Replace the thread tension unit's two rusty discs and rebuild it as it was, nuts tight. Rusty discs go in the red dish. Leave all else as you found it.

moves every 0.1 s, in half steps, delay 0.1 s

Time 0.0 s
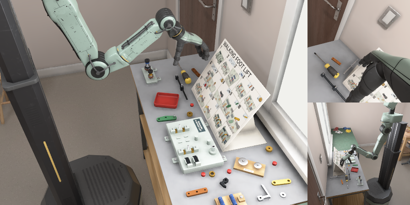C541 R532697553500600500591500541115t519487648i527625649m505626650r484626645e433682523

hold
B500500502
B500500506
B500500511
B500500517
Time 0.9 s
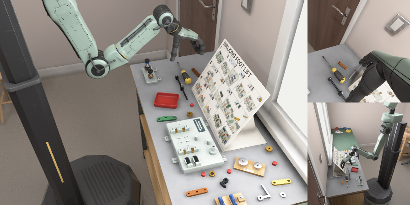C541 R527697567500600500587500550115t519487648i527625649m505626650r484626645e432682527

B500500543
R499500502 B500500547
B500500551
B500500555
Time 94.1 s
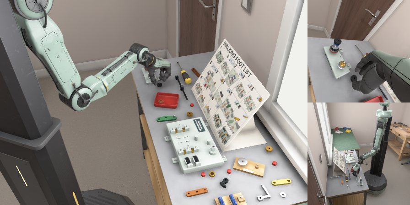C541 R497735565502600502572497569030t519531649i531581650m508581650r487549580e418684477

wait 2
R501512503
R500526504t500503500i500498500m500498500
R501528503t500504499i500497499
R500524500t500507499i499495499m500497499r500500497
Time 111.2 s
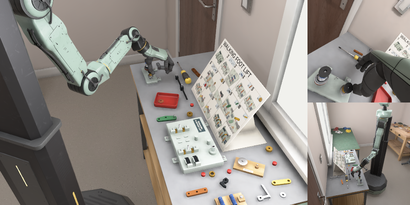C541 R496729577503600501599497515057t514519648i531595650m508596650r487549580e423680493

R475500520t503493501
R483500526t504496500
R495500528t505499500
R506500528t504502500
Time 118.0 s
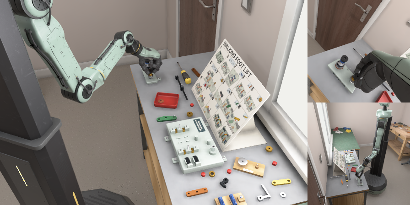C541 R486729579503600501591497542015t516538648i531573649m508571648r487552568e419682486

hold
Rt511519494i498491497m500495498
hold
R500498506500502500500
R500498506500510500500
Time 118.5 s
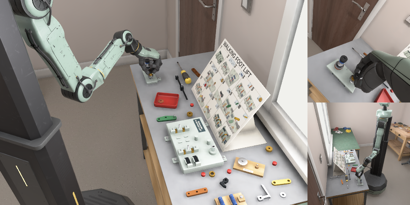C541 R486729579502600501592497540014t516539648i531573649m508571648r487552568e419682487

R500498504500522500500
R500496504500544500500t513519494
R500496506500564500500
R500496506500576500500
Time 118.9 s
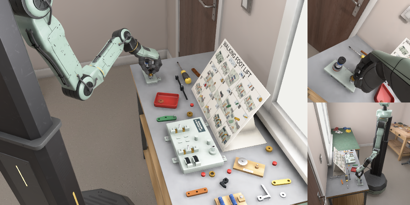C541 R486729578502600501598498518014t515539647i531574649m508570648r487552568e420680493

R500496504500582500500
R504498501498584499500
R504498500498586499500
R503500497497570501500t504518494m500491496
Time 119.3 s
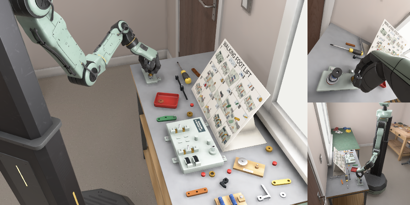C541 R486729580503600500591498459014t526540648i530572649m508574649r487552568e425672511

R500500496497544501500t499517495i499494498
R498500495499524502500
Rt494514496i499495499m499487495
hold
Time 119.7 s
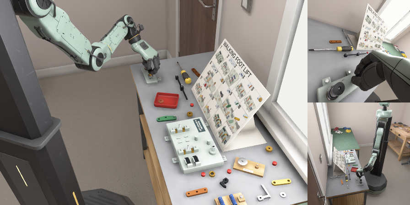C541 R487729580502600499575498434009t529543647i530569648m509574649r487552568e428668518

Rt493514495i499496499
R498498499500500500500
Rt492514495
hold
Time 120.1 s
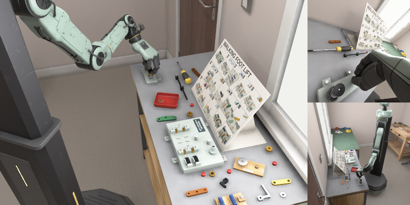C541 R487728580503600499575498433009t527543648i529568648m508574649r487552568e428668518

hold
Rt492514494i500497499
R498498499500500500500
Rt491514494i500498499
hold
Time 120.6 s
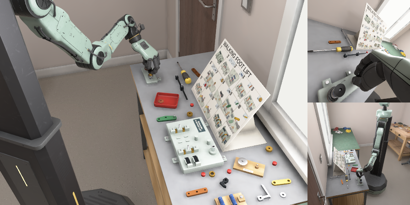C541 R488728580503600499574497433009t526542647i530567647m508574650r487552568e428667518

Rt491514495i500499500
Rt494509498m500492497
Rt499501500i500499500m500498500
Rt501500500i500501500m500501500
Rt500500499
Rt499499499i500502500m500501499
hold
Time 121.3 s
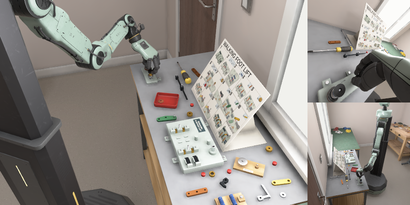C541 R487728580503600499574497433013t527540647i530568648m508576650r487552568e428667518

Rt499496500i500504500m500503500
Rt496492501i500510501m500505500r500498505
Rt493490501i501511501r500497508
Rt494494501i501507501m500502500r500497508
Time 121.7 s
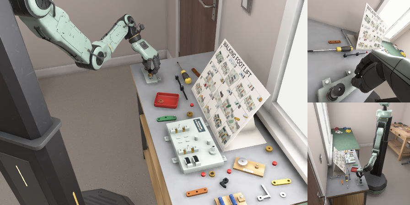C541 R487728580503600499575498433024t525535648i530576649m508580650r487551570e428668518

R501496498t497498501i501503501r500499506
R498482495497498501500i500501501r500500504
R495466496r500500503
R494452504t499500500
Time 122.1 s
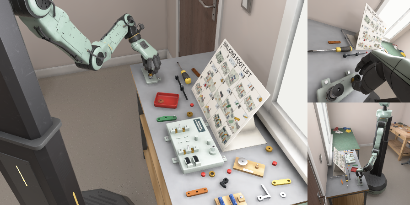C541 R487725579502600498575497434031t520531649i531581650m508581650r487549578e428668517

R493452519500506500500
R490468541500516500500
R487484559499524502500
R487492559499524502500
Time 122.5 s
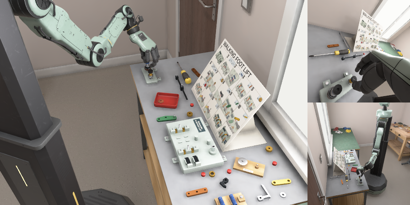C541 R485717585502600498570497428031t519531649i531581650m508581650r487549579e430660528

R489494549500522500500
R490496541500520500500
R493500534502514501500
R495508524502506501500
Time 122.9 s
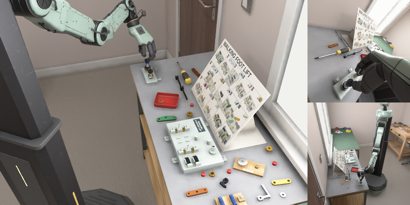C541 R483716596502600498557497418031t519531649i531581650m508581650r487548579e433646541

R495512513500502500500
hold
hold
hold
